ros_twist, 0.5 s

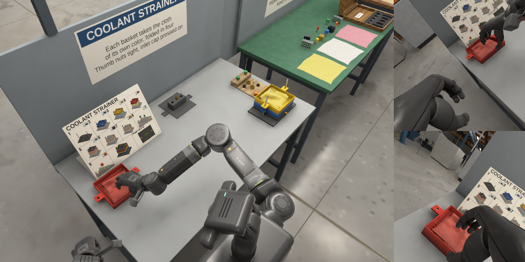R 578 46 81, 28 15 -95, 93 20 31, 52, tips 15 12 124, 21 76 125, 4 81 125, -13 78 121, -27 77 109. L 398 281 162, -1 -9 -100, -99 17 0, 28, tips 15 -25 124, 24 -68 125, 6 -69 125, -10 -40 66, -22 -39 59. Base. Camera -78 285 1188, 45 -48 -75, -72 -69 0

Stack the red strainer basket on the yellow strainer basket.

right_twist: {linear: {x: 0.003, y: 0.000, z: -0.009}, angular: {x: 0.00, y: 0.00, z: 0.00}}
right_gripper: {position: 0.021}
right_thumb: {thumb_x: 0.000, thumb_y: 0.024, thumb_z: 0.000}
right_index: {index_x: 0.000, index_y: -0.014, index_z: 0.000}
right_middle: {middle_x: 0.000, middle_y: -0.022, middle_z: 0.000}
right_ring: {ring_x: 0.000, ring_y: -0.019, ring_z: 0.000}
right_little: {little_x: -0.001, little_y: -0.014, little_z: 0.000}
left_twist: {linear: {x: 0.000, y: 0.000, z: 0.000}, angular: {x: 0.00, y: 0.00, z: 0.00}}
left_gripper: {position: 0.029}
left_thumb: {thumb_x: 0.000, thumb_y: 0.000, thumb_z: 0.000}
left_index: {index_x: 0.000, index_y: 0.000, index_z: 0.000}
left_middle: {middle_x: 0.000, middle_y: 0.000, middle_z: 0.000}
left_ring: {ring_x: 0.000, ring_y: 0.000, ring_z: 0.000}
left_little: {little_x: 0.000, little_y: 0.000, little_z: 0.000}
cmd_vel: {linear: {x: 0.000, y: 0.000}, angular: {z: 0.000}}
